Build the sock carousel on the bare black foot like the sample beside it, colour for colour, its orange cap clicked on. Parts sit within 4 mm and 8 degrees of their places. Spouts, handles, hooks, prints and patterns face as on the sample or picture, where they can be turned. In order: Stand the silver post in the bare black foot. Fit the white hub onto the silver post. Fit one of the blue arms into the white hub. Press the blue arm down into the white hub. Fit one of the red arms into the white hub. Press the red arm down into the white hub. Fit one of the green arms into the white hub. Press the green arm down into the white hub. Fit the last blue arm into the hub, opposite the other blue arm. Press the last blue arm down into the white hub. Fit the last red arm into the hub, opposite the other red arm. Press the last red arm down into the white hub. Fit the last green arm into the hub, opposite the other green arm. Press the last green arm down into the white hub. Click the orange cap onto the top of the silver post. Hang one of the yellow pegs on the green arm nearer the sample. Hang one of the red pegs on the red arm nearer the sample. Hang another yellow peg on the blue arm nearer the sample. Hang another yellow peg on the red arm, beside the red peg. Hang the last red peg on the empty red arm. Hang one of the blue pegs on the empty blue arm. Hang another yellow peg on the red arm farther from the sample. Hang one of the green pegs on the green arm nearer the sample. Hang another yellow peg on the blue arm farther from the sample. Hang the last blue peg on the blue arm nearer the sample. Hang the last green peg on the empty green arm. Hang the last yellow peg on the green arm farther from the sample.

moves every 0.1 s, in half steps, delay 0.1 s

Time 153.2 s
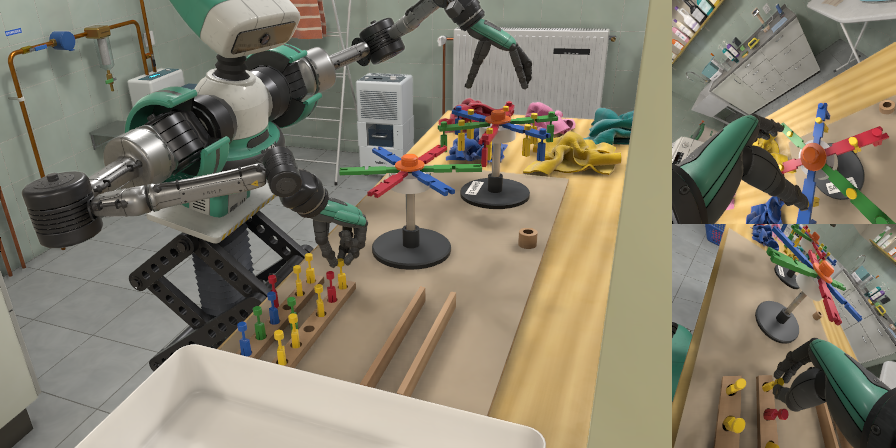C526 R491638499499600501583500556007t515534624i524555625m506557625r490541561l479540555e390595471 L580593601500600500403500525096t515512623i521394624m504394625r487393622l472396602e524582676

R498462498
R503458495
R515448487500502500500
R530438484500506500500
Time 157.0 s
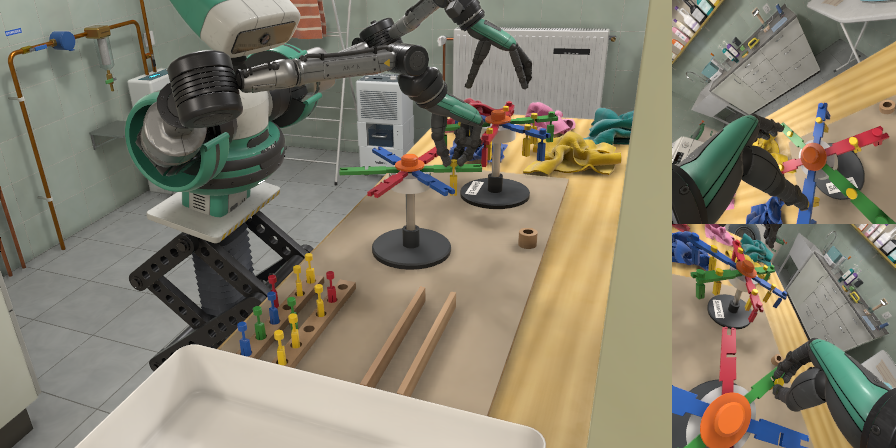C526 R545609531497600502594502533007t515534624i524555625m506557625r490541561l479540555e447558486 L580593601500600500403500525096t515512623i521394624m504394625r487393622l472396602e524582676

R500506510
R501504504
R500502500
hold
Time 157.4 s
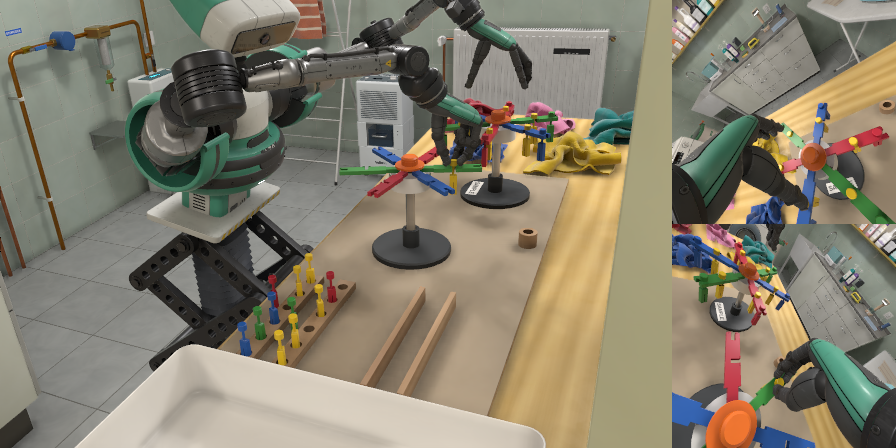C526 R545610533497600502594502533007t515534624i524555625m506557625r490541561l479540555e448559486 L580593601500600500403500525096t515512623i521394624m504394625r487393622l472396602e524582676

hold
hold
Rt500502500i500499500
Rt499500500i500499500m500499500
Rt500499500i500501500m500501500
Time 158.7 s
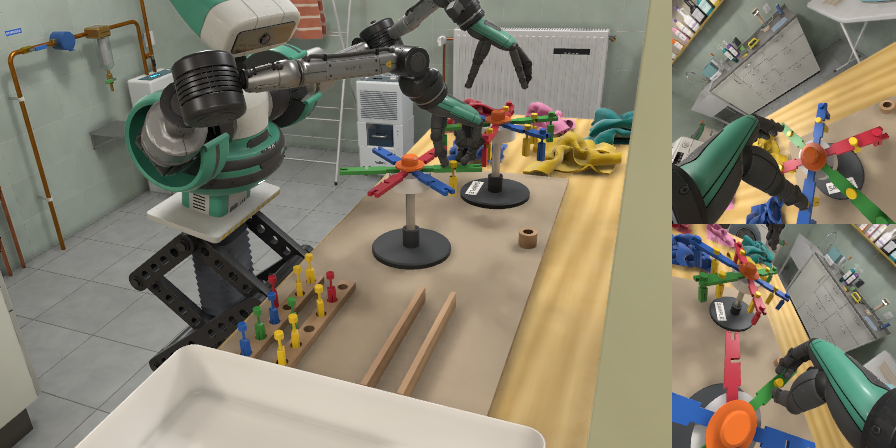C526 R545610533497600502594502533020t515529624i524564625m506564625r490541564l479540557e448559486 L580593601500600500403500525096t515512623i521394624m504394625r487393622l472396602e524582676

R500476500r500500502
R491462494r500499501l500499501
R476456485r500499501e475486495
R457456469e455490483
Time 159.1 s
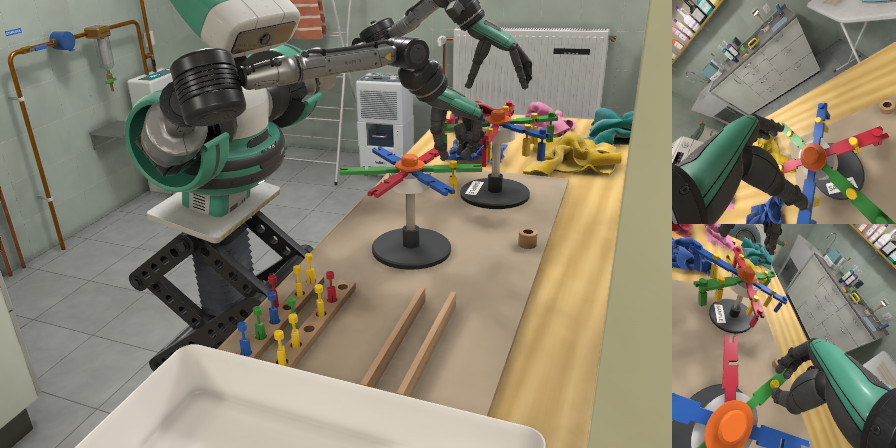C526 R544604532497600502594502533021t515529624i524565625m506565625r490540566l478540559e445557486 L581594601500600500403500525096t515512623i521394624m504394625r487393622l472396602e524582676

R436464454498500500500e435500468
R422474443e420514459
R417484438e416522461
R417496436500498500500e414532462
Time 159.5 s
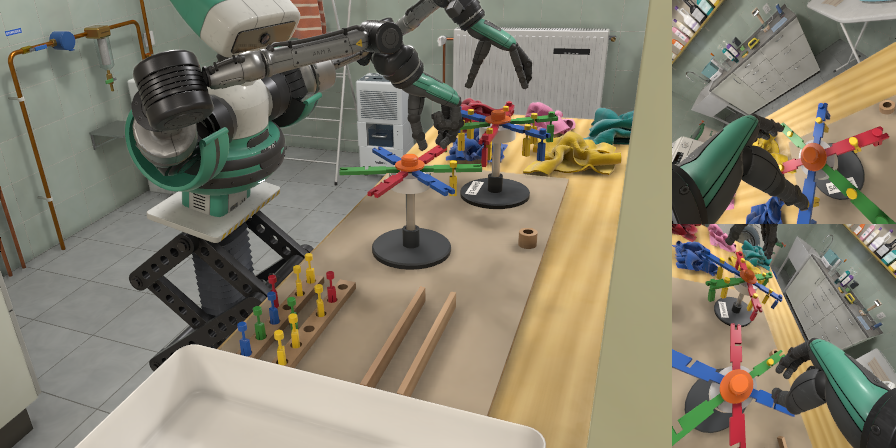C526 R530597522498600502594501533021t515529624i524565625m506565625r490540566l478539559e429559478 L580594601500600500403500525096t515512623i521394624m504394625r487393622l472396602e524582676

R419502439e415544465
R417510438e421562466
R417518438
R420528439
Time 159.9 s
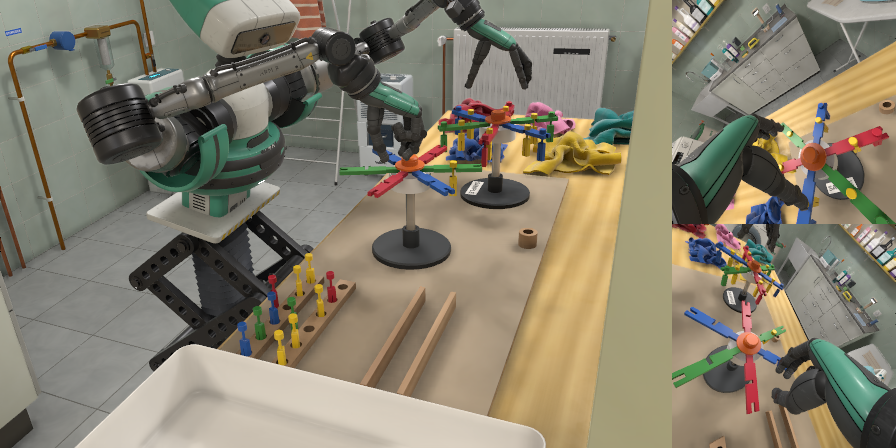C526 R512598508499600502594500534021t515529624i524565625m506565625r490540566l478539559e410572471 L580594601500600500403500525096t515512623i521394624m504394625r487393622l472396602e524582676

R422536439498500500500
R426548444
R433560450
R444572456
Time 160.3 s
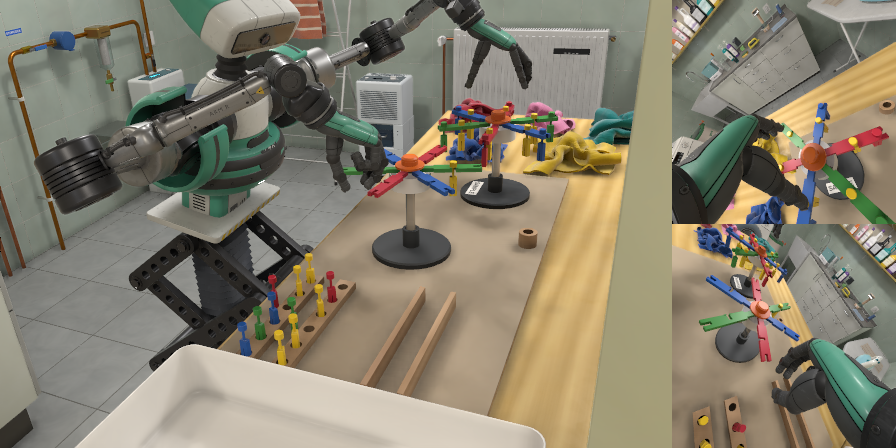C526 R496607496500600501594500534021t515529624i524565625m506565625r490540566l478539559e394588470 L580593601500600500403500525096t515512623i521394624m504394625r487393622l472396602e524582676

R454582464
R466586475
R478584485
R489568494498500500500
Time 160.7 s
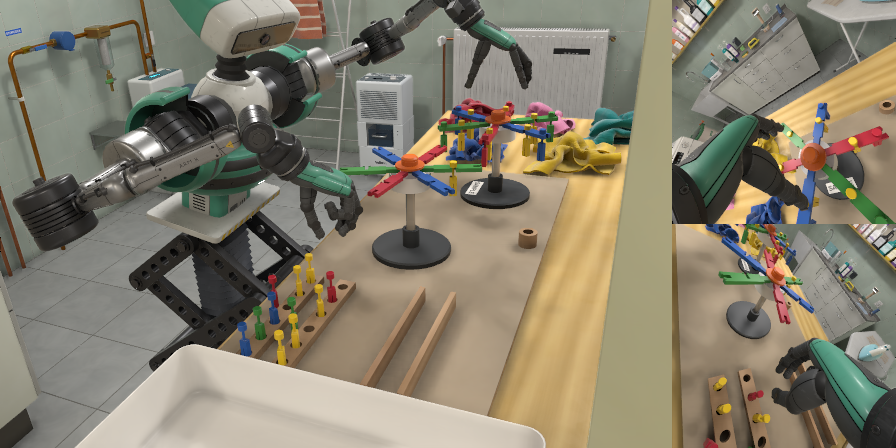C526 R487625489500600501594500534021t515529624i524565625m506565625r490540566l478539559e384600474 L580593601500600500403500525096t515512623i521394624m504394625r487393622l472396602e524582676

R496548497e488520508
R500528500
hold
hold
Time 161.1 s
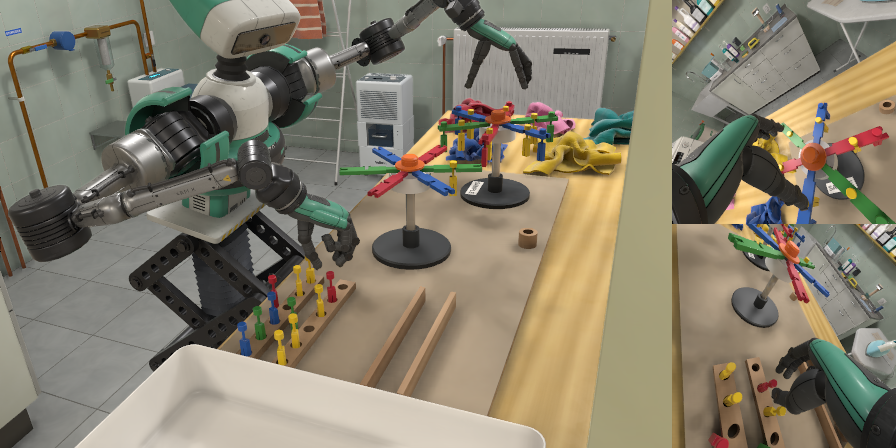C526 R486634489500600500594500534021t515529624i524565625m506565625r490540566l478539559e382603475 L580593601500600500403500525096t515512623i521394624m504394625r487393622l472396602e524582676

hold
hold
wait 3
R500512500502500500500
R500524500
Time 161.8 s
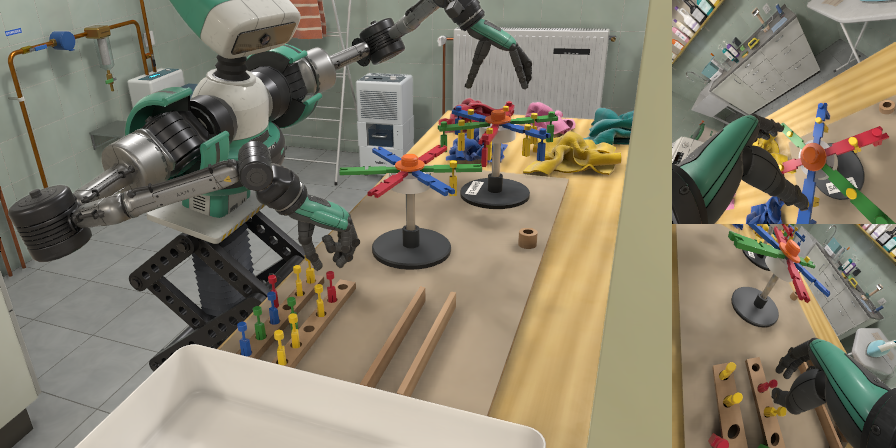C526 R486635489500600501594500534021t515529624i524565625m506565625r490540566l478539559e382603475 L580593601500600500403500525096t515512623i521394624m504394625r487393622l472396602e524582676

R500524500
R500520500
hold
hold
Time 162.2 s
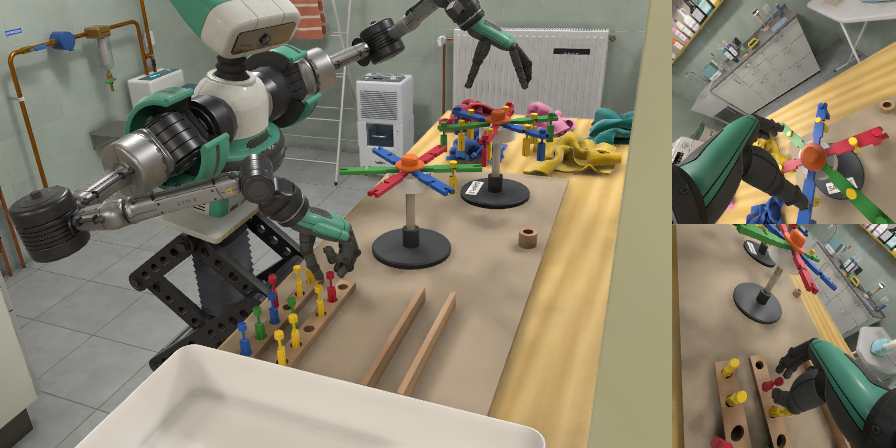C526 R486639489500600501594500534021t515529624i524565625m506565625r490540566l478539559e381603475 L580593601500600500403500525096t515512623i521394624m504394625r487393622l472396602e524582676

hold
R500500500t500505500i500495500m500495500
hold
Rt500505500i500494500m500495500
Ri500497500m500498500
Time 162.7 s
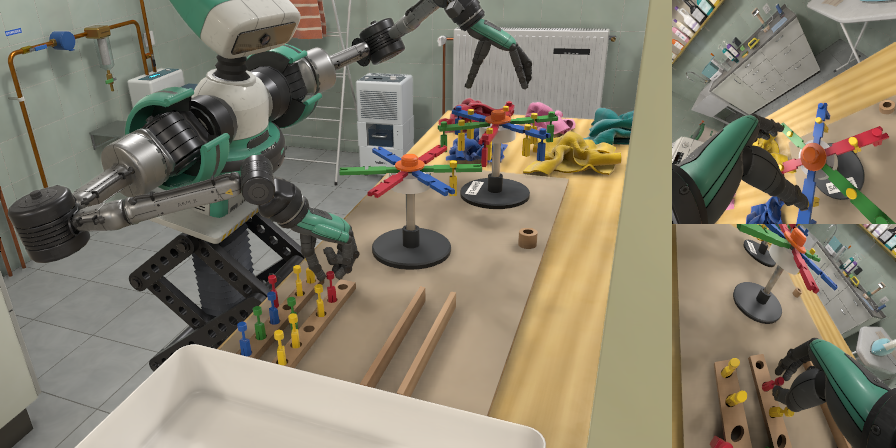C526 R486640489500600501594500534011t515533624i524560626m506560625r490540566l478539559e381603475 L580593601500600500403500525096t515512623i521394624m504394625r487393622l472396602e524582676

Rt500504499i499497499m500498499r500500499l501500499
Rt500502500i500498500m500498500r499500500l501500500
Rt500503499
Rt500504499i500497499m500498499r500501498l500500499
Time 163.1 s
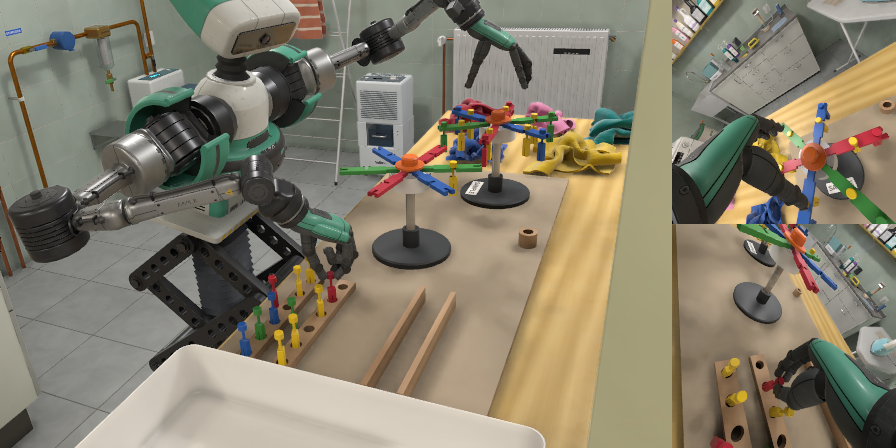C526 R486640489500600501594500534008t515535624i524558626m506558625r490540566l479539559e381603475 L580593601500600500403500525096t515512623i521394624m504394625r487393622l472396602e524582676

Rt500505499i499497499m500498499r500500497l500500498
Ri499497499l500500497
Rr500500497
Rt501504499m500498499r500501498l500501498
hold
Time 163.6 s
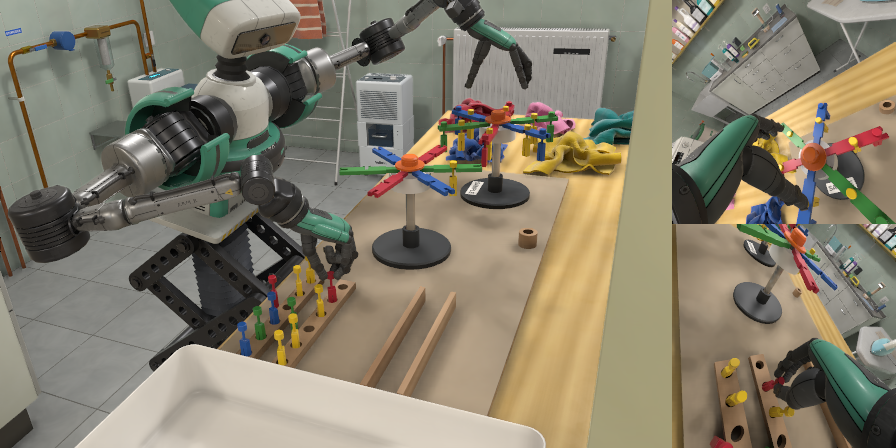C526 R486640489500600501594500534007t515536624i524557625m506558625r490540562l479539556e381603475 L580593601500600500403500525096t515512623i521394624m504394625r487393622l472396602e524582676

R500490500
R500476500
R500464502
R499456506500498500500
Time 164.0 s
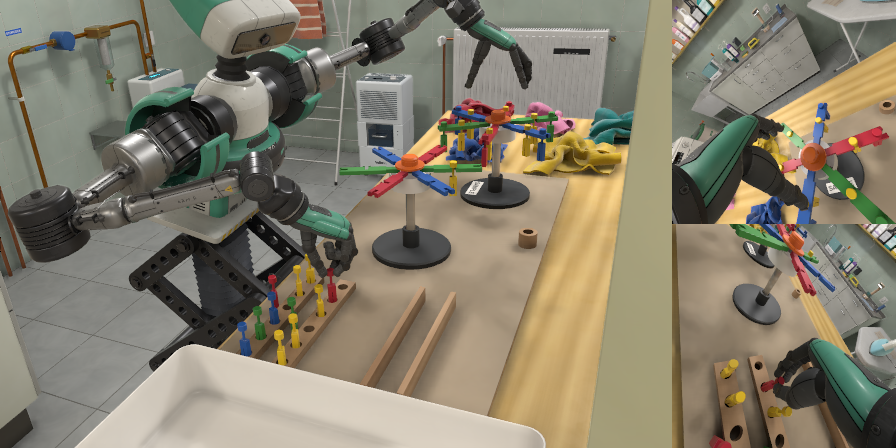C526 R486636489500600501594500534007t515536625i524557625m507558625r490541561l478540555e382602475 L580593601500600500403500525096t515512623i521394624m504394625r487393622l472396602e524582676

R502444519500494500500
R507432538500490500500
R511424555500488500500
R516422564500486500500
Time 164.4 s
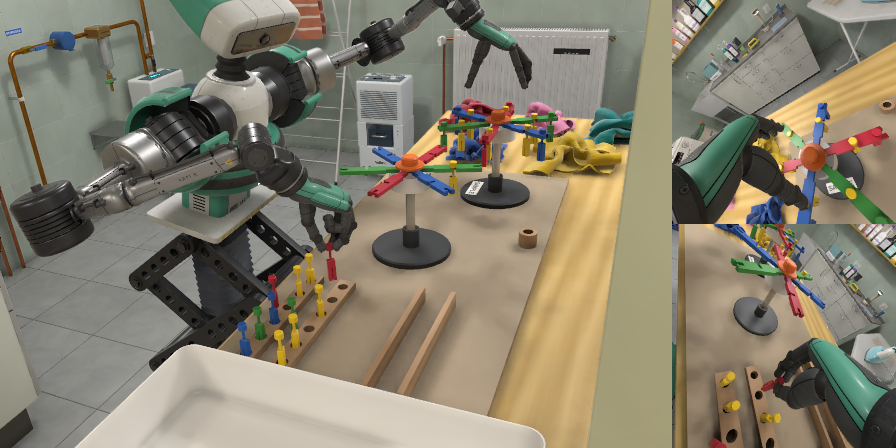C526 R487623494500600501592500539007t515536625i524557625m507558625r490541561l478540555e387597472 L580593601500600500403500525096t515512623i521394624m504394625r487393622l472396602e524582676

R521422569502484500500
R525422570502484500500
R528424571500484500500
R532424572500486500500e561426500
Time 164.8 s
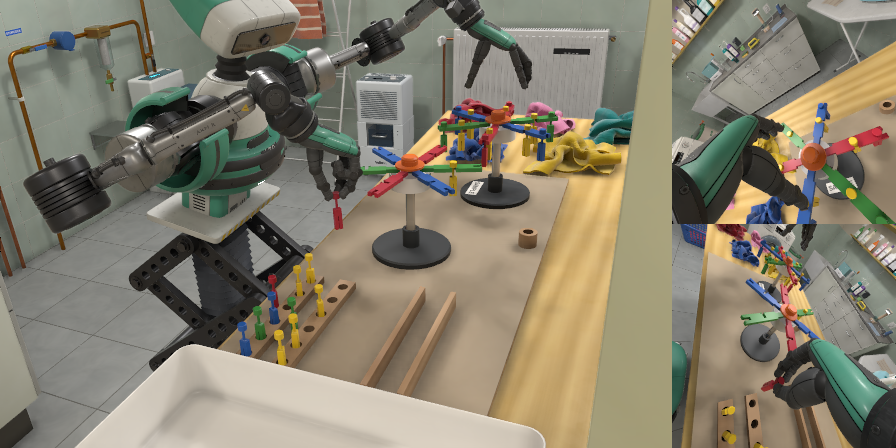C526 R492606509499600501587500549007t515536625i524557625m507558625r490541561l478540555e399584469 L580593601500600500403500525096t515512623i521394624m504394625r487393622l472396602e524582676

R534426574502486498500e560426508
R538430573502484498500e562428515
R543434572500484500500e569432520
R547434571500484500500e572434527
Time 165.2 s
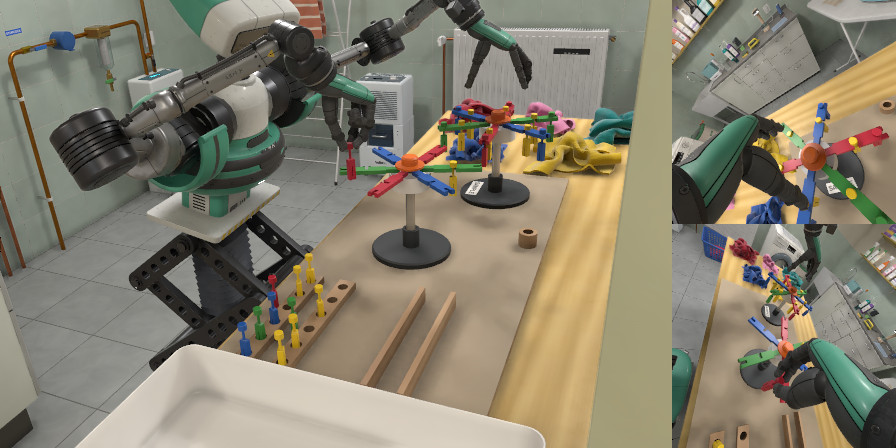C526 R500591525500600501581500559007t515536625i524557625m507558625r490541561l478540555e413567472 L580594601500600500403500525096t515512623i521394624m504394625r487393622l472396602e524582676

R551438571502486498500e573440533
R555442570502486498500e576448540
R559448569500484498500e581456545
R565454570500484498500e583460552
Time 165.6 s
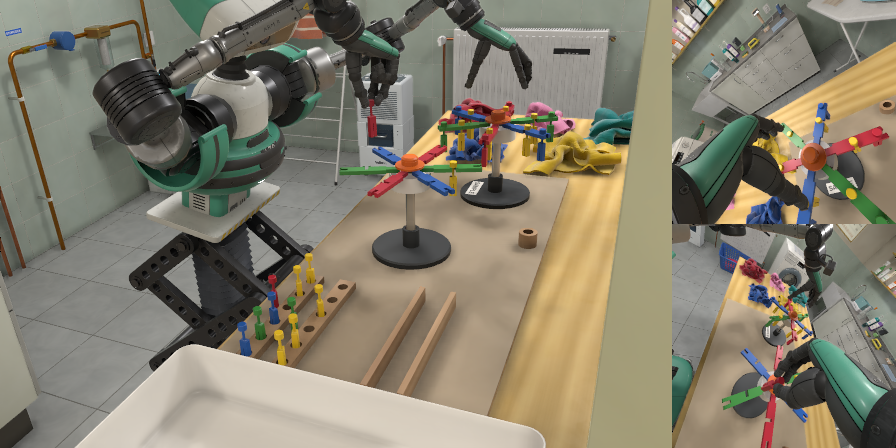C526 R511578540499600501574500568007t515536625i524557625m507558625r490541561l478540555e430555481 L580594601500600500403500525096t515512623i521394624m504394625r487393622l472396602e524582676

R574464570500486498500e584466558
R578476569502486498500e585478562
R581496563502486498500e586494560
R583520555500486498500e582506557
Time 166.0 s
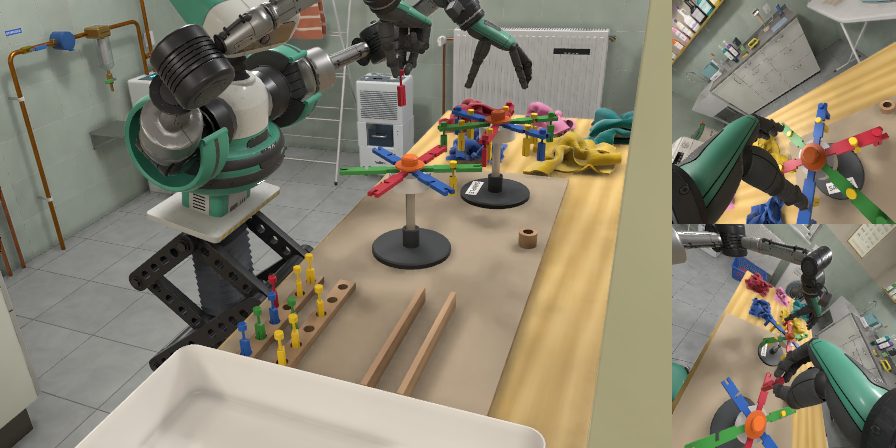C526 R528571556499600502565499576007t515536625i524557625m507558625r490541561l478540555e449550494 L580594601500600500403500525096t515512623i521394624m504394625r487393622l472396602e524582676

R576548546500486498500e572520545
R567572534500484498500e562536529
R551590522500484498500e549544512
R534600513500486498500e535544499
